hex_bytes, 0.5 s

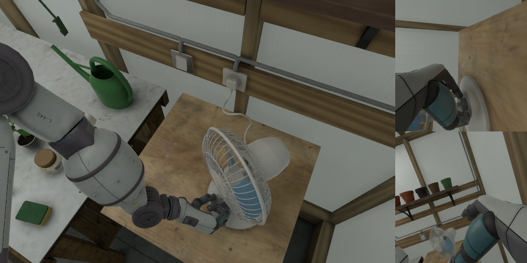R 85 389 -219, -35 49 79, 77 -33 55, 119, tips 21 -14 152, 30 130 154, 6 130 155. L 24 840 214, 54 60 59, -73 0 68, 20, tips 22 -29 153, 23 -86 154, 9 -54 93. Camera 895, -5 86 50, 100 5 0

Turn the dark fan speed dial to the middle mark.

800800800800800800000800800800800800800800800800800801800800800800E957FC7A68017FB804802800800800
